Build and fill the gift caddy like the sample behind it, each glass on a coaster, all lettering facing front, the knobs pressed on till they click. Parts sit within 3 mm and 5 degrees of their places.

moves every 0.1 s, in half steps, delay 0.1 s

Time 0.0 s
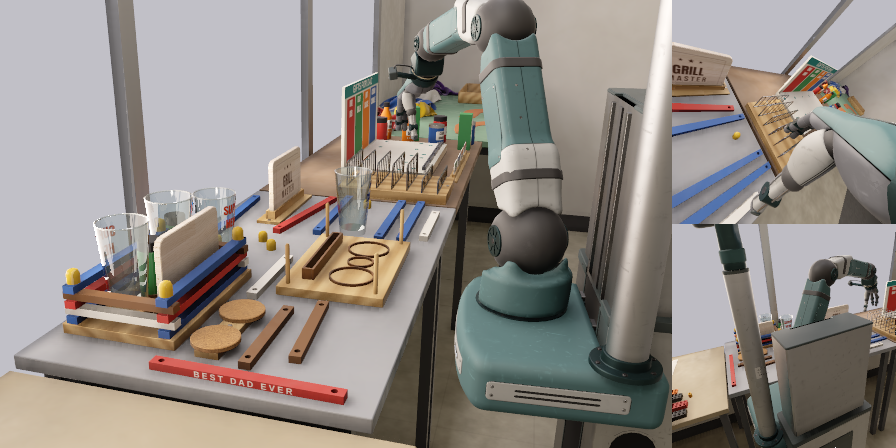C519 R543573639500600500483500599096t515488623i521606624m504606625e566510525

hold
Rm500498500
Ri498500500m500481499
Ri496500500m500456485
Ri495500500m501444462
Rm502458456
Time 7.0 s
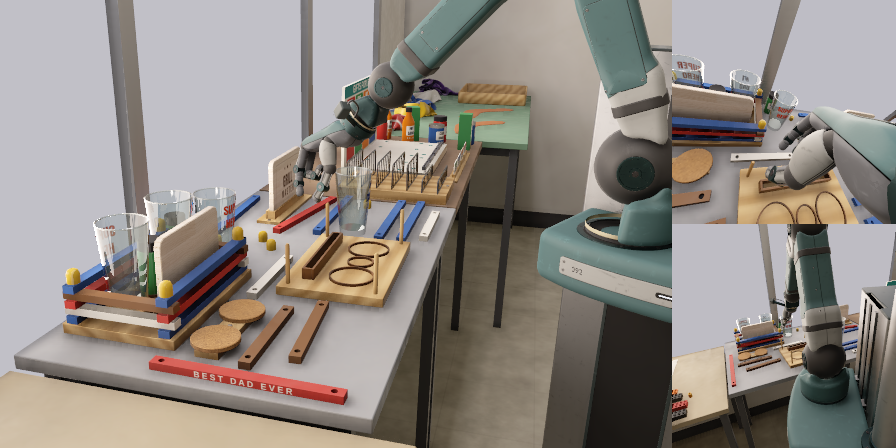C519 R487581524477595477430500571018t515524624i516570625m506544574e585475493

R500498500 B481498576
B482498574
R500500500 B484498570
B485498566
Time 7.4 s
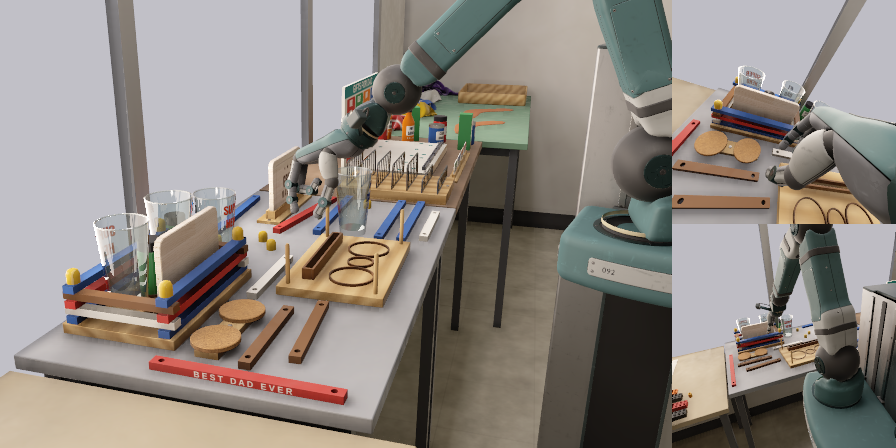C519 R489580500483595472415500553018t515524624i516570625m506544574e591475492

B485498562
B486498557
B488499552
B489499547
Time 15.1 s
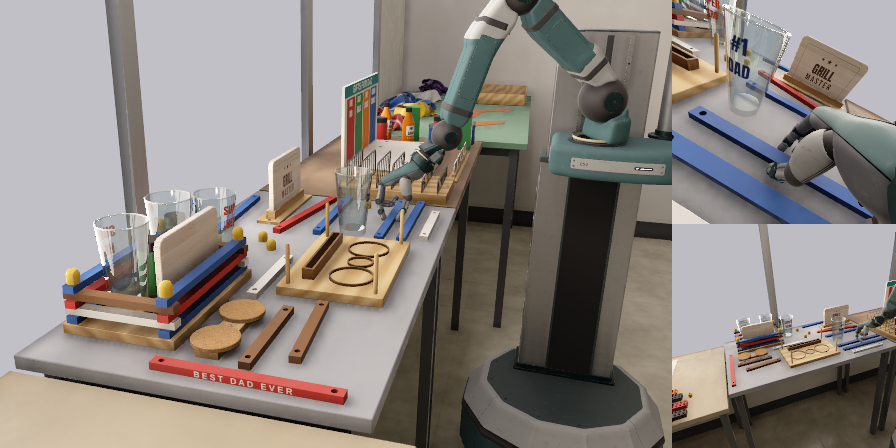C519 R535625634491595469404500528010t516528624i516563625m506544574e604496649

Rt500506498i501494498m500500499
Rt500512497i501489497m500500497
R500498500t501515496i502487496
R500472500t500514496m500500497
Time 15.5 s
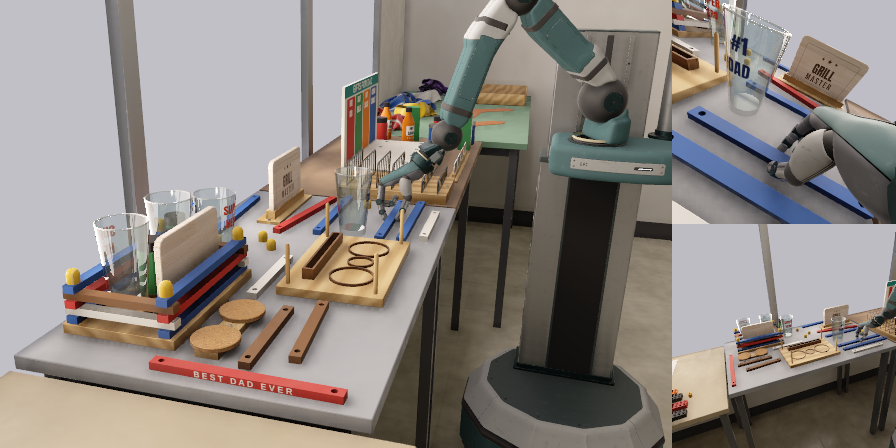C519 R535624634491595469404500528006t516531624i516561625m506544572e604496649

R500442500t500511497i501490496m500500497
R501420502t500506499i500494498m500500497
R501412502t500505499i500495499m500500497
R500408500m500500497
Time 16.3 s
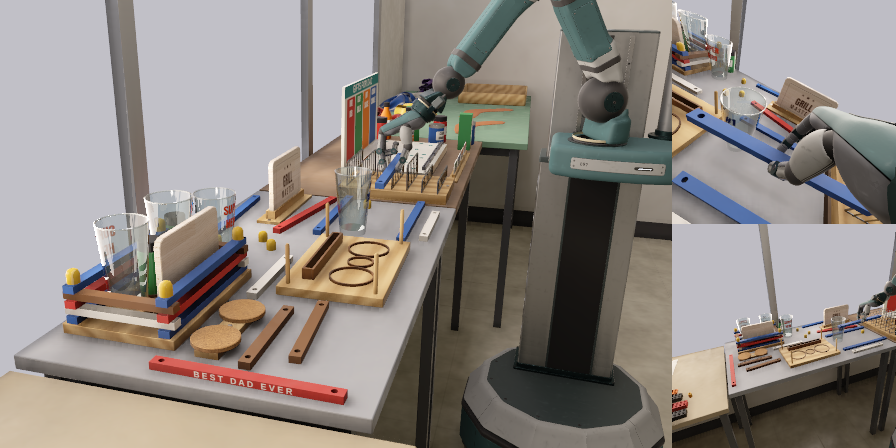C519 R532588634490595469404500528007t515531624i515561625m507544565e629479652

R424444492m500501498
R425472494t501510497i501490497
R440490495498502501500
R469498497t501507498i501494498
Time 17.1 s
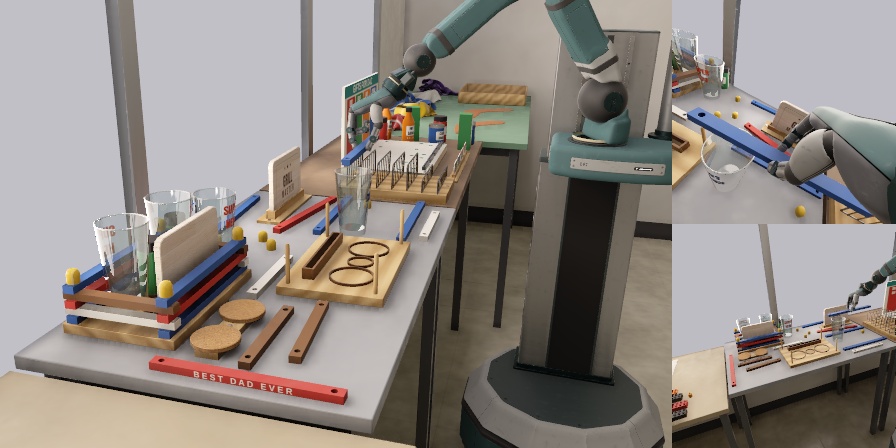C519 R516581632490595469404500529008t516531624i516562625m507544565e622482651

B506500501
Rt500505499 B517500501
Rt500506499 B530500501
Ri501494499 B541500500
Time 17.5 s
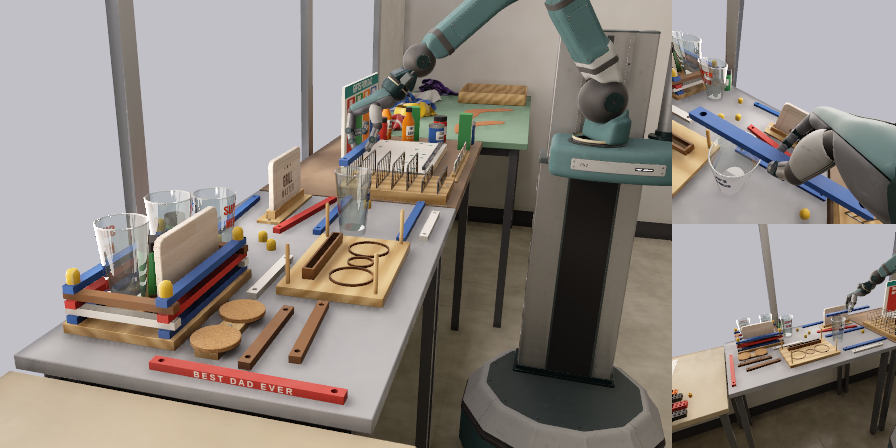C519 R514581625490594469404500529008t516530624i515561625m507544566e620482645

Rt501507499 B550500500
Rm500500499 B557500500
Rt500505499i500495499 B561500501
Rt500504499i500496499m500500501 B564500501
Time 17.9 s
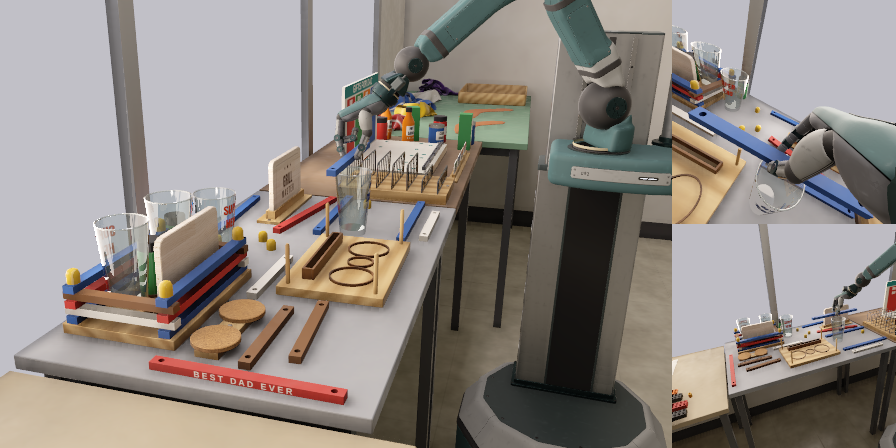C519 R506581602490594469404500529007t516531625i515562626m507544565e612482622

B564500502
Rm500500502 B562500502
Rt500503499 B556500502
Ri501497499m500500502 B549500501
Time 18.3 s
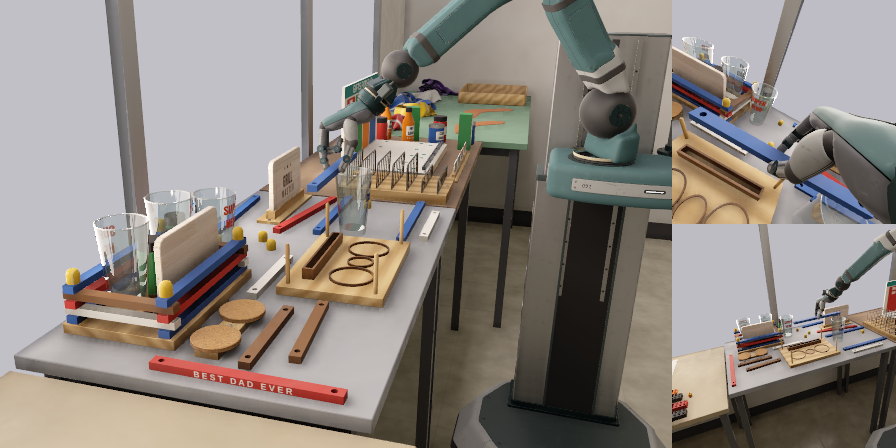C519 R497581572491595469404500528008t516530625i515562626m507544567e603482596

R501498502t500502499m500500502 B540500501
Ri500498499m500500503 B529500501
Rt500503499i500497499 B518500501
Rt500505499i500495499
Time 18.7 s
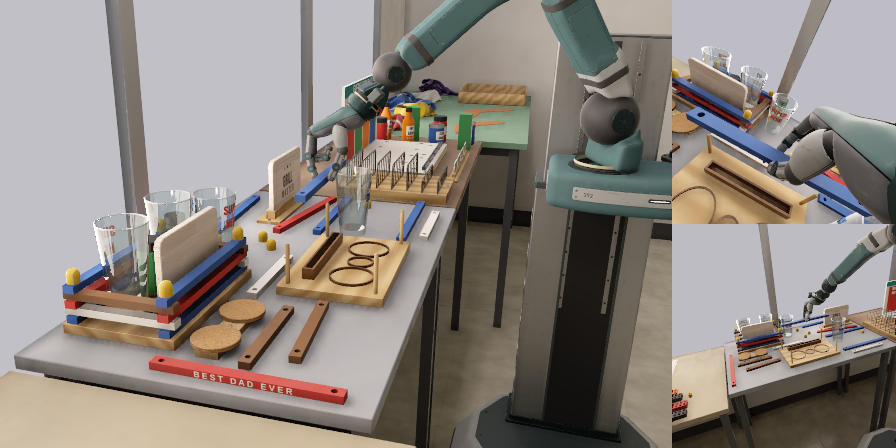C519 R493581562491595469404500528008t516530624i515562625m507544570e599482583

Rt500506499i501494499m500500499
Rm500500498
Rm500500497
Rt501504499i501496499
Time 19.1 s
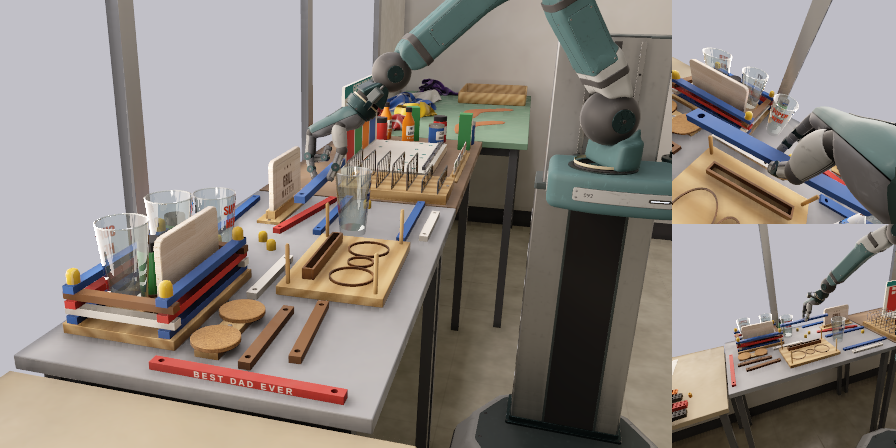C519 R494581562491595469404500528007t515530624i516562626m507544568e599482583

hold
hold
Ri500496499m500500501
Rt500503499i500497499
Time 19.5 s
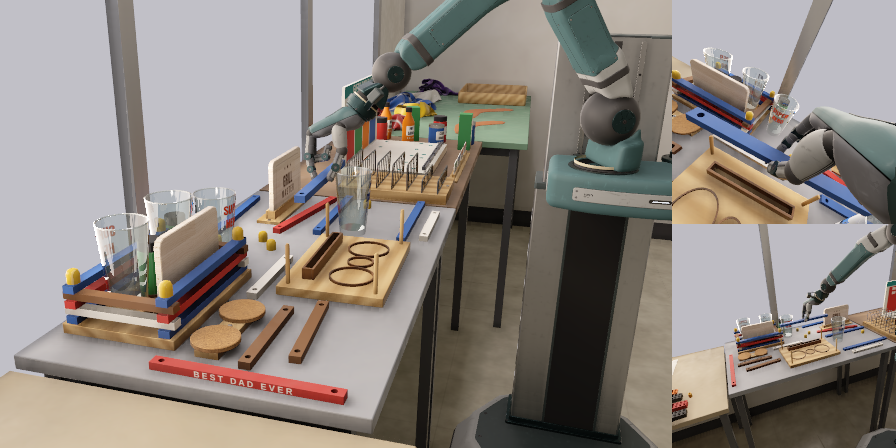C519 R494581562491595469404500528008t516530624i516562626m507544567e599482583

Rm499500502
R497506499t500502499i500498499
R490524499t500504500i500496499m500500502
R483544498t500505499m500500501
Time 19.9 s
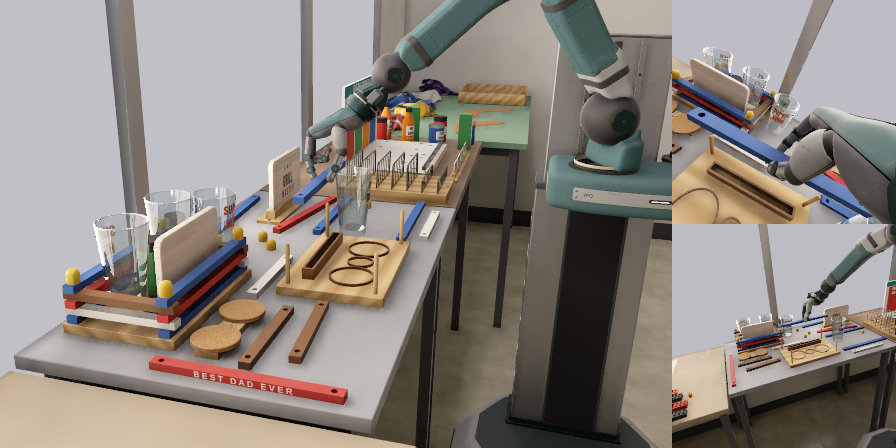C519 R492584562491595469404500528008t516530625i515562626m506544570e597483583

R477562497i501494499m500500499
R475568496498502501500i501495499
R480560497
R488542500
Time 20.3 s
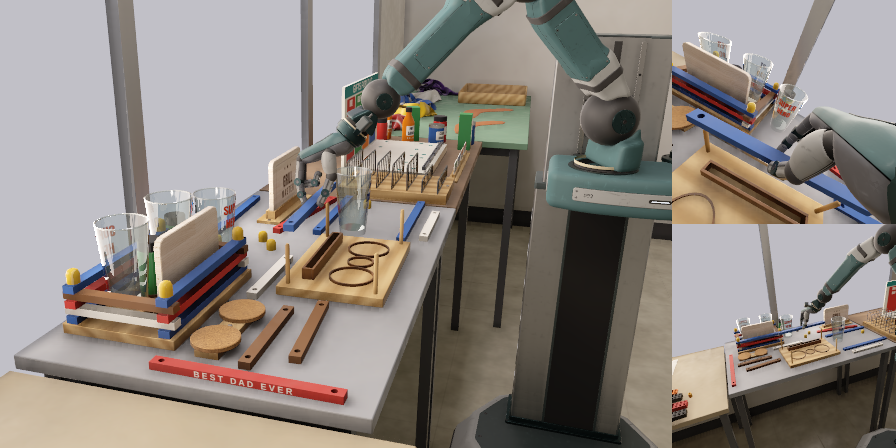C519 R487597561490594468404500529007t516530624i516562626m506544568e588490581

R496520500
Rt501503500i500497499
Rm500500501
Rt501502499i500498499
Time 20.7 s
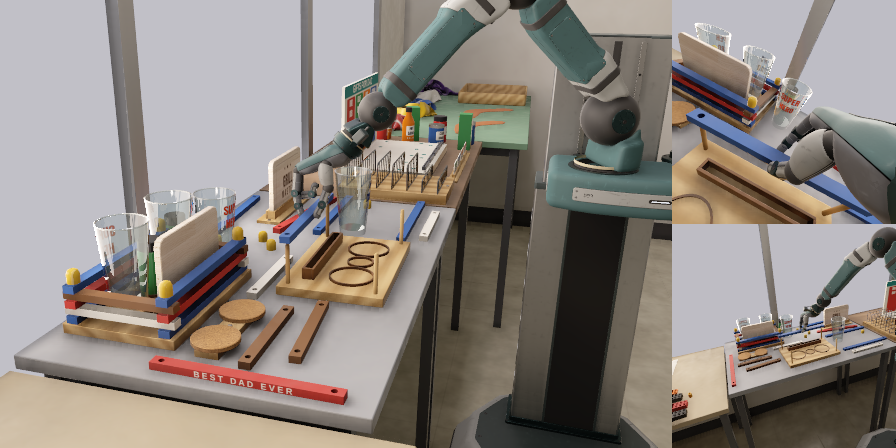C519 R487599561490594468404500529008t516530625i515562626m506544569e586492581

Rt500502499m500500502
R500500500499500503500m500500502
R502502499t500504499i501496499
R502508499499500503500t500506499i501495499m500500499
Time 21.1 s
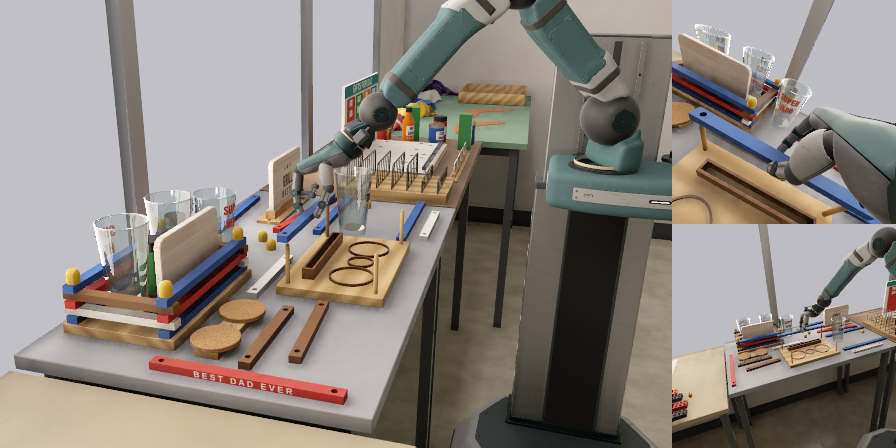C519 R487599561489594468404498529008t516530624i516562625m506543571e586492581

R502514499499500503500i501494499m500500498
R502518499t500506499m500500497
R500516500t500505499
R500510500t500504499i500496499
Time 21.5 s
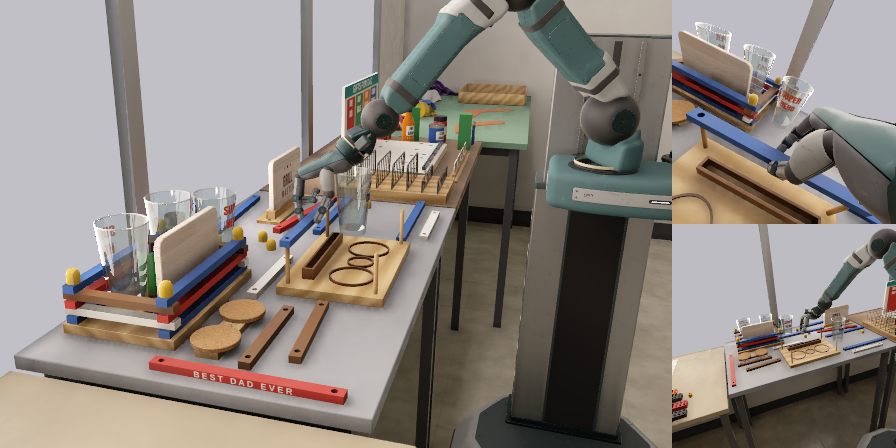C519 R487603561488594468404497529007t516530625i516561626m506544568e584493581

hold
hold
R501526502
R500552500t500503499i500497499m500500501
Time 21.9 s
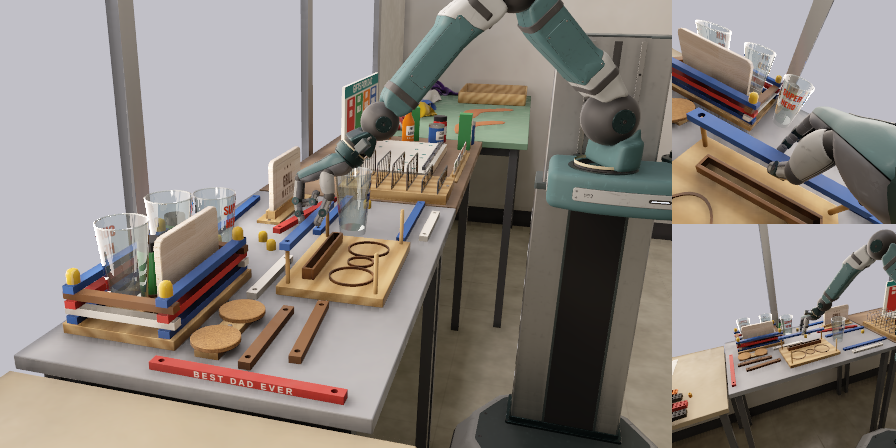C519 R487607561488594468404497529008t515530625i515561626m506544568e583494581

R498556501i500498499m500500502
R500544500t500502499
R503526501t500501500i500499500m500500499
R500510500t500499500i500501500
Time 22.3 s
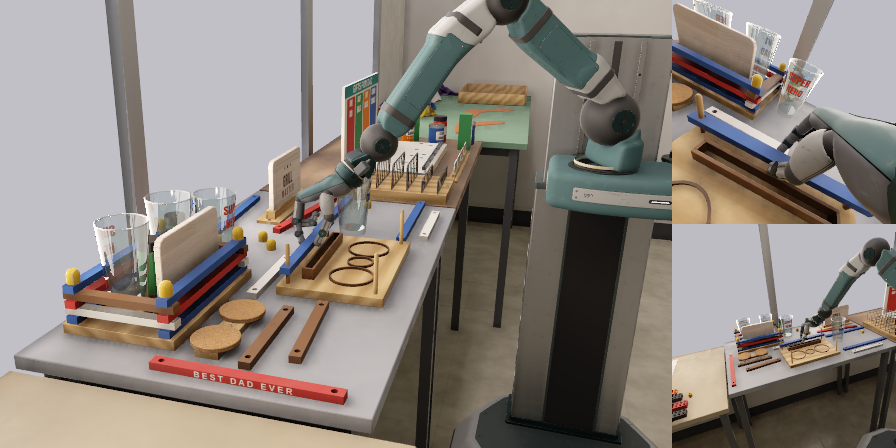C519 R487614561488594467404497529008t515530624i515562626m506544569e578499580

Rt500497500i500503500
Rt500494500i500505500
Rt500491500i500508499m500500502
Rt500491501i500506500m500501503
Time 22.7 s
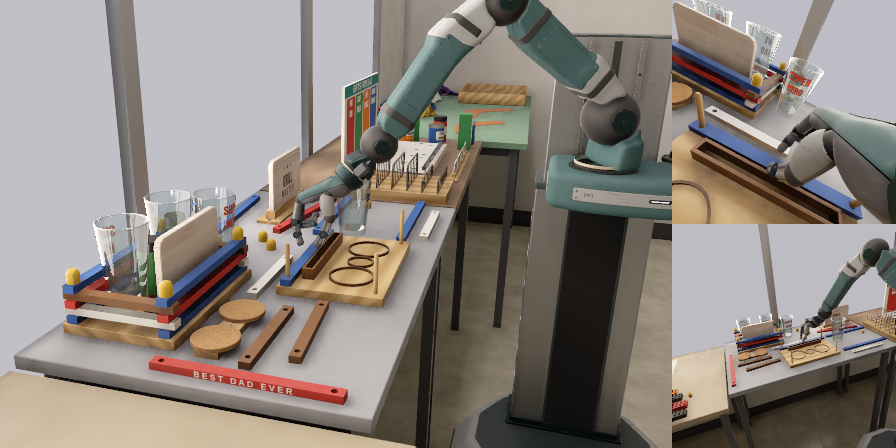C519 R487614561488594467404497529015t516527624i515568625m507544569e578499580

Rt500491501i500503500m500501504
Rt499492501m500500502
Rt499492501m500500502
R503498501t498495501m500500502
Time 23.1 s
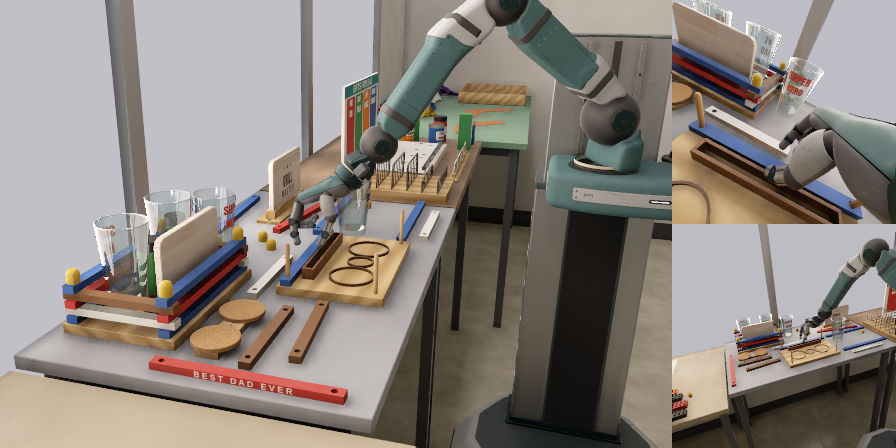C519 R487615561488594468404498529024t516518625i515570626m507544572e578500580

R501468502t499503500
R500440500t500505500m500500502
R500420500
R502412503t500503500
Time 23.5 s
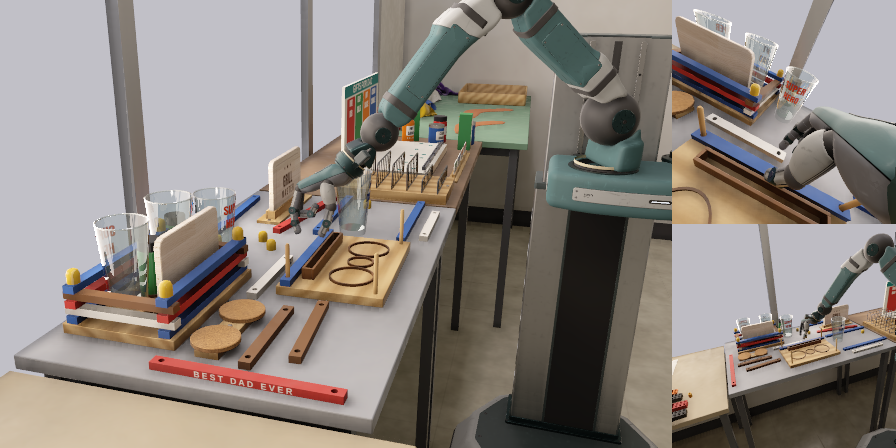C519 R487601561488594468404497529020t515522625i515570626m507544574e584494581

R505412518503500501500
R513418536504500500500
R525440562509502500500
R536466581512502498500
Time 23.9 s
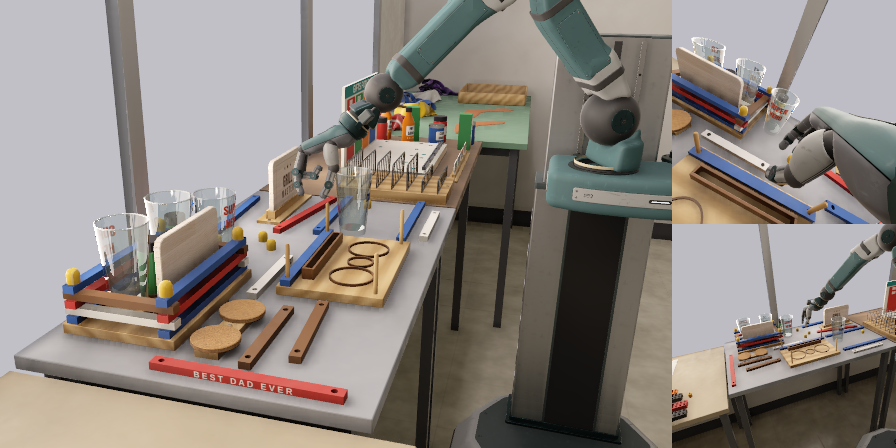C519 R490587569487595471404496529019t515524625i515570626m507544574e595485584

R544484590514502497500
R549494592514500497500
R552498590514500497500
R554500589514502497500
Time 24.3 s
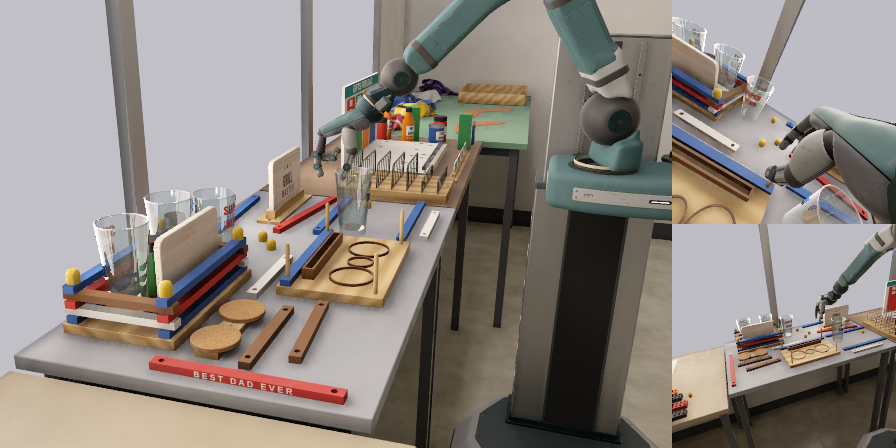C519 R501585588489598481405495530019t515524625i515570626m507544574e603480590

R559502586516500496500
R563500584515500494500
R568500581515500494500
R572500579515500494500
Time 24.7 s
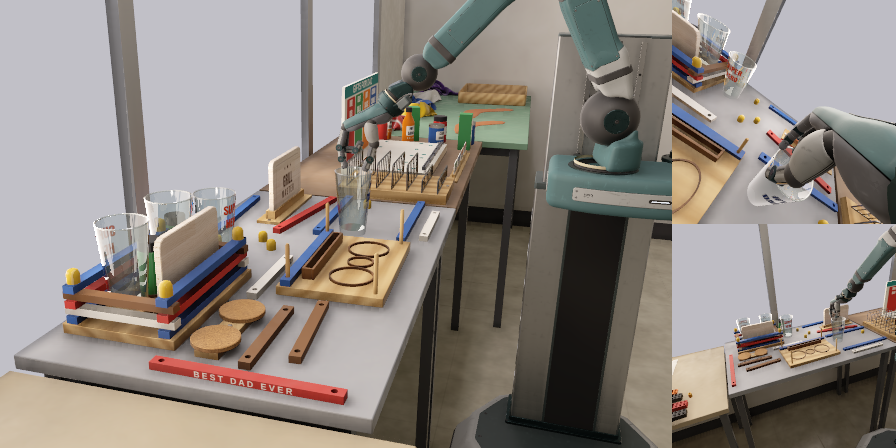C519 R515585606492599492405494530019t515524625i515570626m507544574e612476593

R576500574514500492500
R578500571514500492500
R583502566516500491500
R584508561513500490500
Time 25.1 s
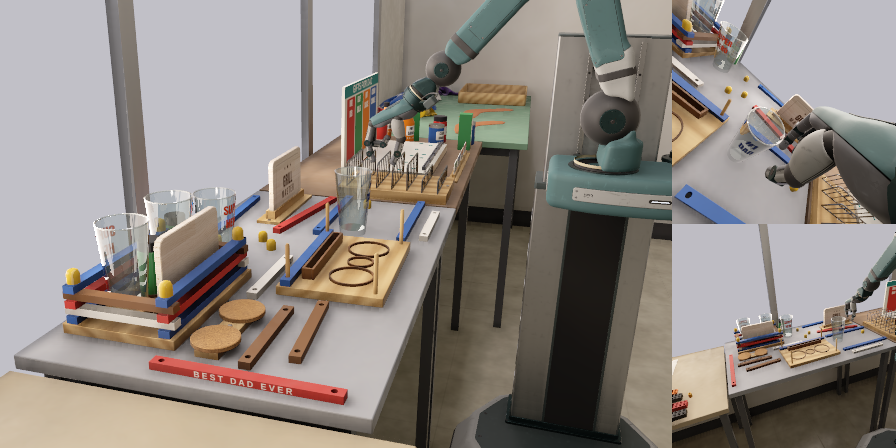C519 R532585621497600503404496529019t515524625i515570626m507544574e623473594

R579528555513500490500
R568552544511500491500
R545576527508500493500
R521588513
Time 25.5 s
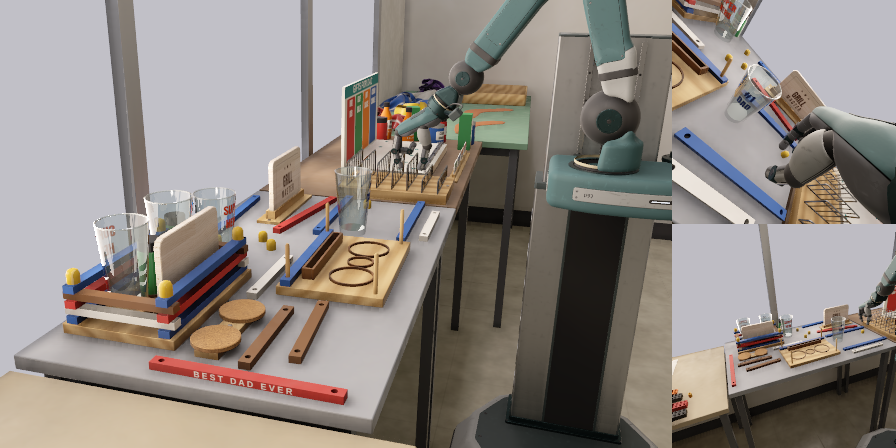C519 R546596630502599511404499529019t515524625i515570626m507544574e622473597

R508588507
R502580503
R501568502
R500552500
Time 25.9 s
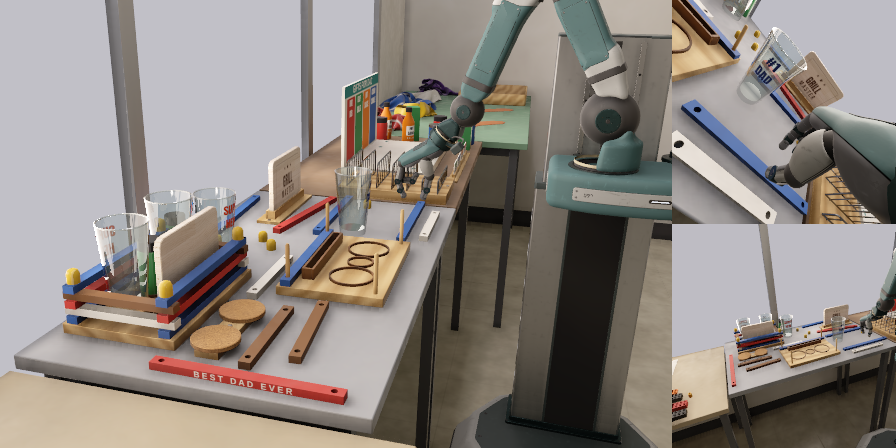C519 R547613630503599511404500529019t515524625i515570626m507544574e606480605

R500528500
hold
hold
hold
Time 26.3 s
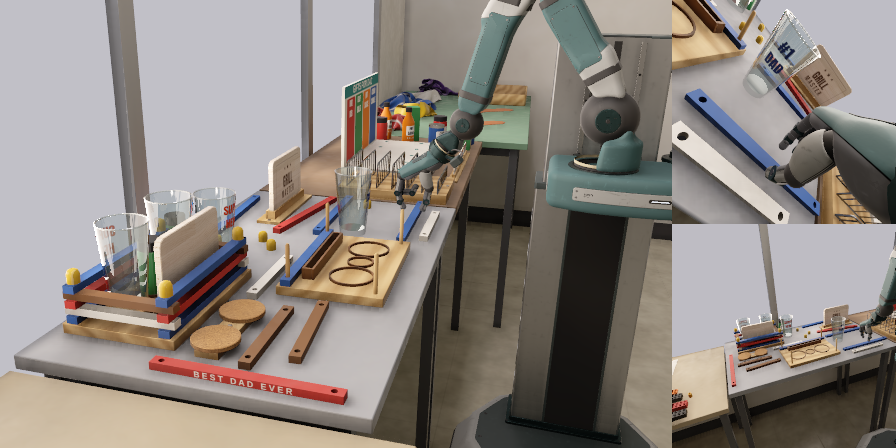C519 R547617630503599511404500529019t515524625i515570626m507544574e603482606

R498518501
R497534502502498499500
R498536501
R500530500t500506500i500495500
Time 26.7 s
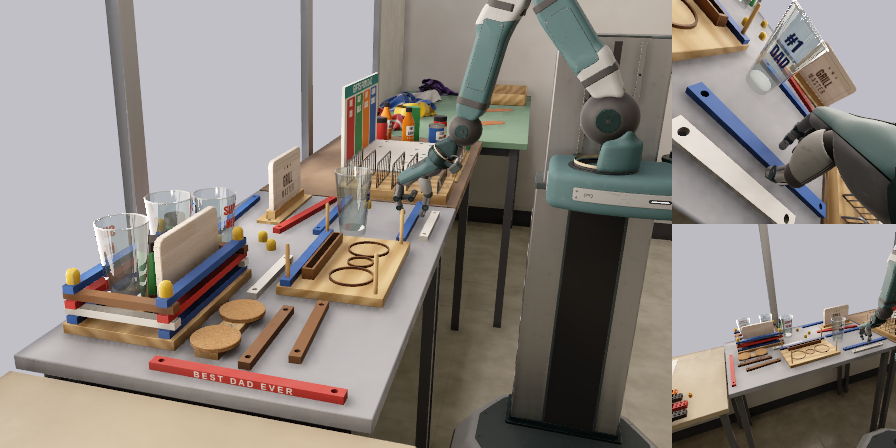C519 R547622631503599512404500528019t515524625i515570626m507544574e598486609

R502518499
R500508500t500506500i500494500
Rt500502500
Rt500506499i500495499
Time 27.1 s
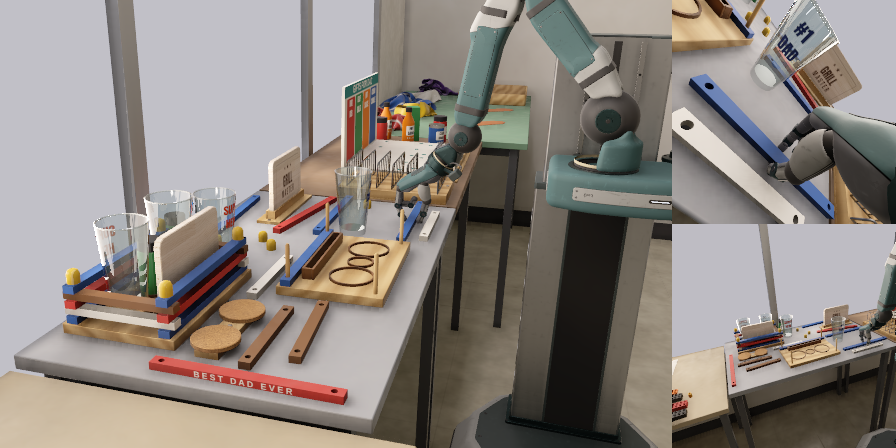C519 R547625631503599512404500528010t515529625i515564626m507544574e596487610

Rt501512497i501490497m500500497
Rt501517495i502486495
Rm500500497
Ri502487496m500500497
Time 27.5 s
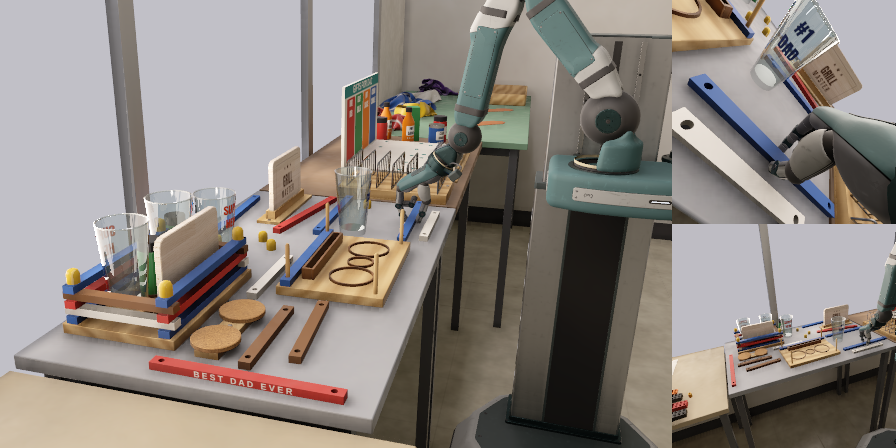C519 R547625631503599512404500528006t515532624i516562625m507544571e596487610

R500496500t502514496m500500497
R500472500m500500497
R500446500m500500497
R500424500t502513496i502488496m500500497
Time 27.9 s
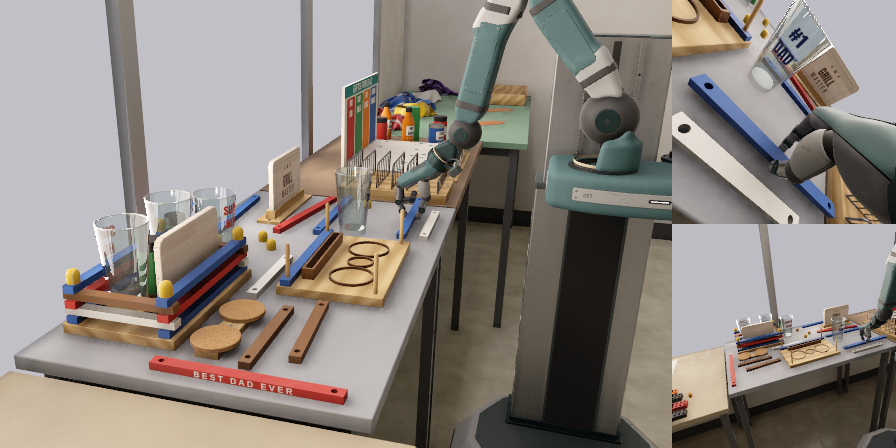C519 R547617631503599512404500528006t515532624i515562625m507544567e601483607

R499414498t502512497i502489497m500500497
R498410492500498500500t501511497i501490497m500500497
R493410479500494500500m500500497
R483426452500486500500t501509497i502491497m500501498
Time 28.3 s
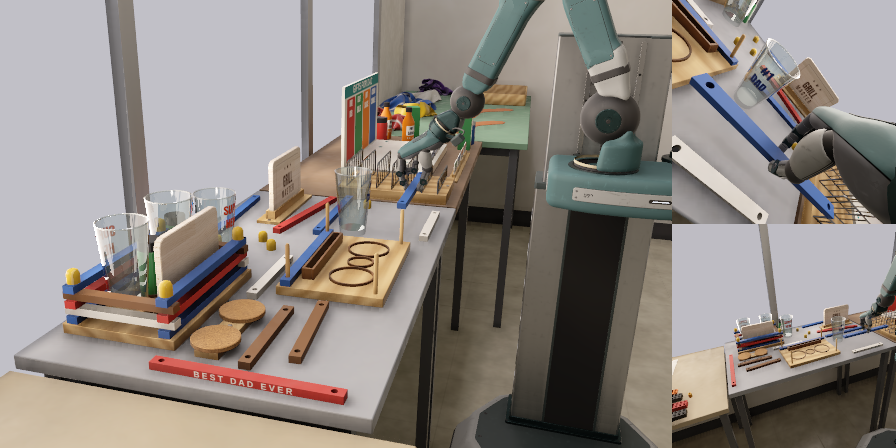C519 R546598627502599512403499525006t515532624i515562625m507544564e619474598

R475450427499478498500
R474474409499474498500t500508498i501492498
R476490399500472500500t501510497i501490497
R483498395500472500500t501513496i501488496
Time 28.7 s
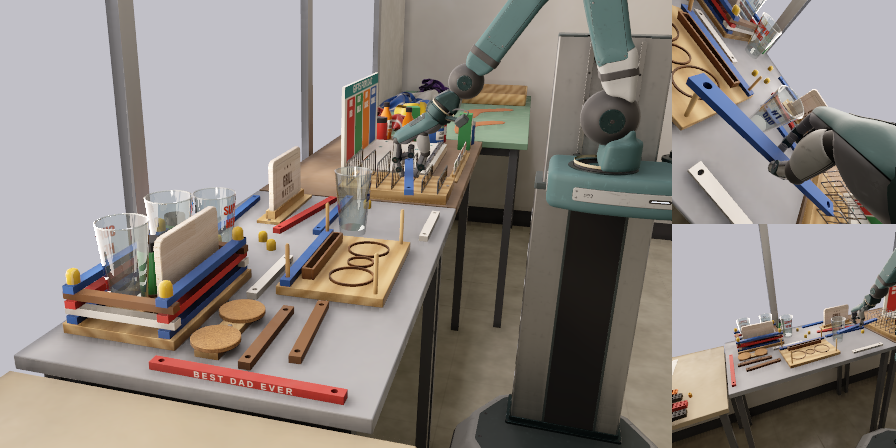C519 R541592609500599513400500505007t515532624i516562625m507545563e625472592

R487502390500470500500
R493502389498470501500
R498502389497472499500i502487496
R505502390497472499500
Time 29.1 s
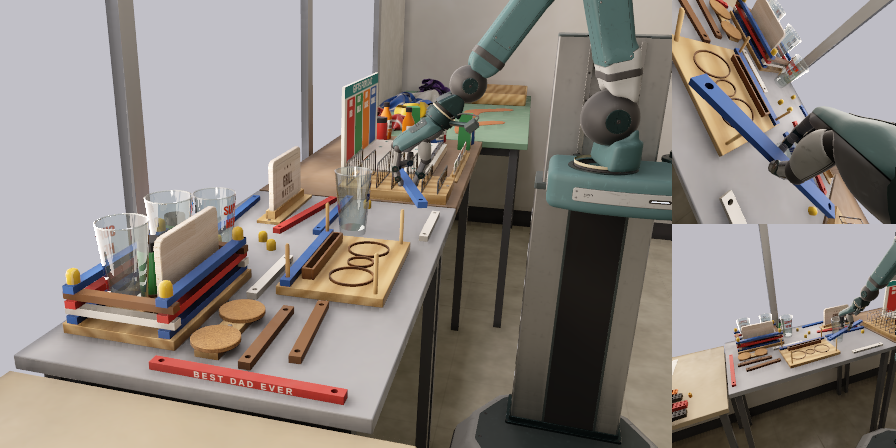C519 R540592589498599513401500486007t515532624i515562625m507545563e625472589

R508502395498472501500
R510502412500476500500
R511502434499482498500
R506502462
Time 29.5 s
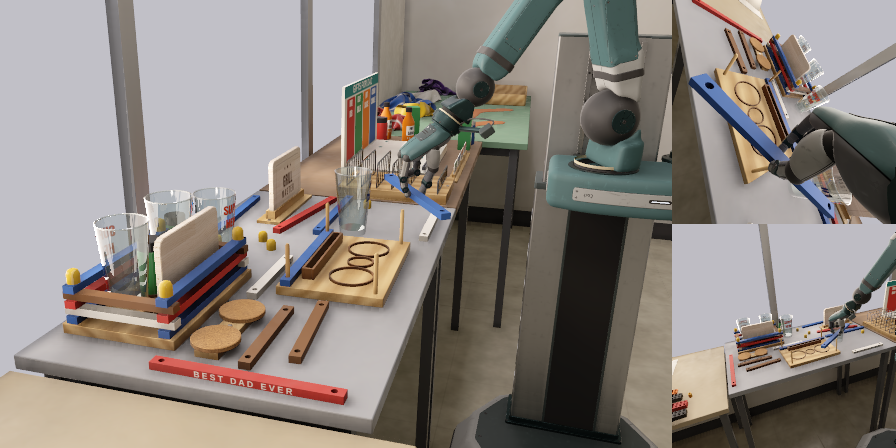C519 R542592571497599512405501469007t515532624i515562625m507545563e626472586

R502502483498498501500
hold
hold
R502500499
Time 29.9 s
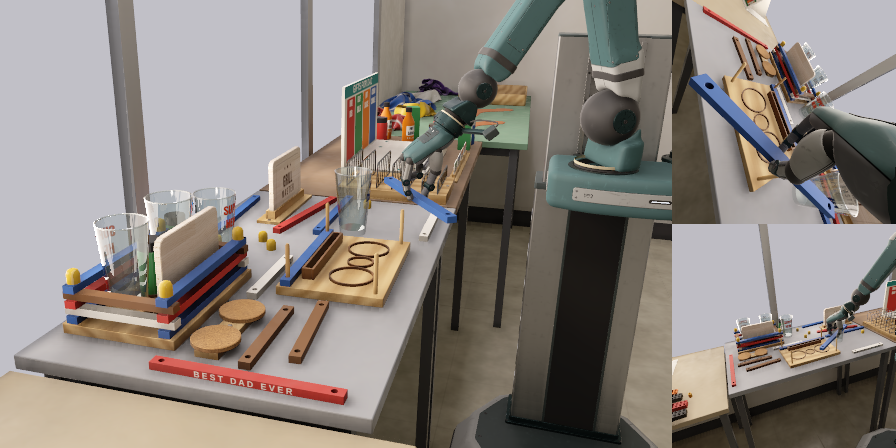C519 R542593570496599511405500468007t515532624i515562625m507545563e626472586

hold
B504500504
B516500516
B532501531
R499502494 B545502544
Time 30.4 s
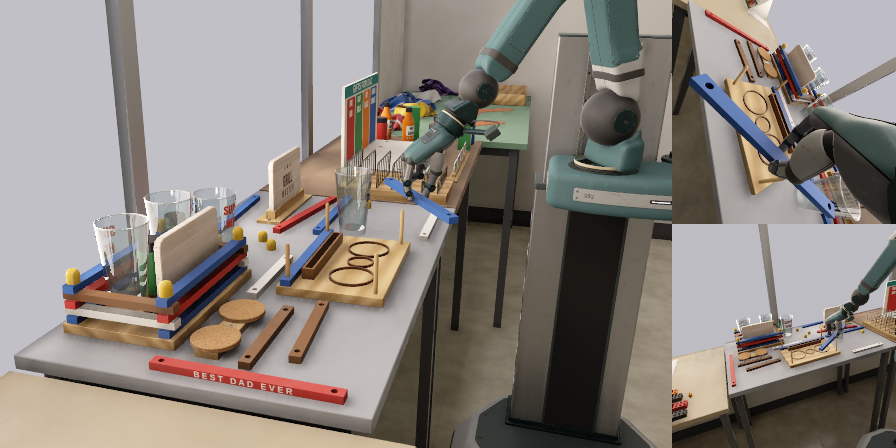C519 R542592563496599511406500466007t515532624i515562625m507545563e624472578

B550502549
B549502548
B541502541
B528501528
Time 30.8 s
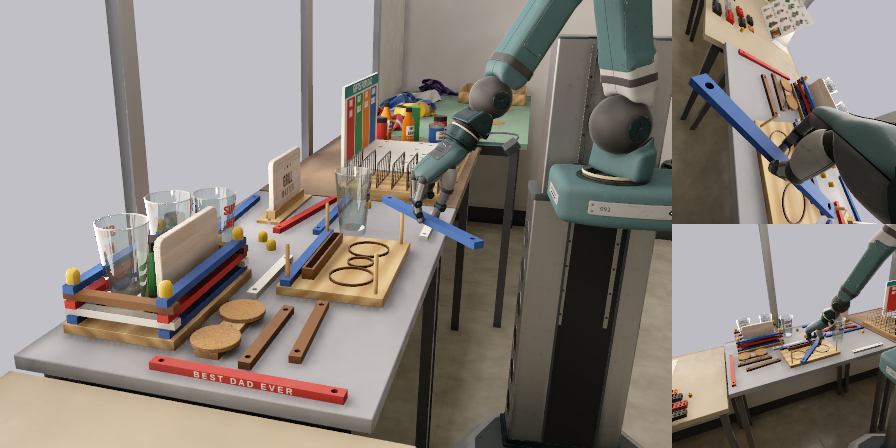C519 R543593527494599511412500452007t515532624i515562625m507545563e623472555

B513500510
R500498504 B509500500
B518500499
B533500500
